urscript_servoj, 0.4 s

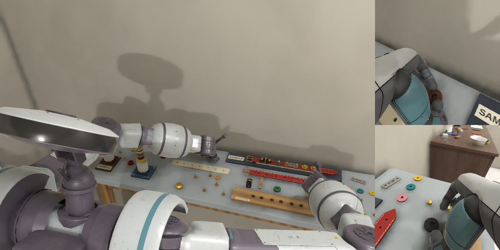R joints 78 70 -81 86 32 -65 135, 733 -686 839, 43 0 -90, 0 -100 0, 29, tips 24 24 134, 25 93 135, 9 54 93. L joints 100 5 -110 63 42 -67 138, 919 -101 839, 33 -27 -90, -64 -77 0, 13, tips 25 -34 133, 26 -80 135, 9 -54 89. Torso joints 498. Camera -344 -437 1934, 78 28 -57, 29 -95 -7
servoj([1.3560, 1.2280, -1.4071, 1.4952, 0.5653, -1.1345, 2.3649]) # right
rq_move(192) # right
set_thumb([0.024, 0.024, 0.134]) # right
set_index([0.025, 0.093, 0.135]) # right
set_middle([0.009, 0.054, 0.093]) # right
servoj([1.7496, 0.0803, -1.9268, 1.0934, 0.7384, -1.1641, 2.4156]) # left
rq_move(228) # left
set_thumb([0.025, -0.034, 0.133]) # left
set_index([0.026, -0.080, 0.135]) # left
set_middle([0.009, -0.054, 0.089]) # left
set_torso([0.498])

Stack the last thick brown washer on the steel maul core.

servoj([1.3589, 1.2298, -1.4055, 1.4982, 0.5660, -1.1371, 2.3636]) # right
servoj([1.8633, 0.2388, -1.9233, 1.3562, 0.7635, -1.2135, 2.4049]) # left
rq_move(255) # left
set_thumb([0.024, -0.038, 0.131]) # left
set_index([0.027, -0.073, 0.133]) # left
set_middle([0.009, -0.054, 0.083]) # left
set_torso([0.497])
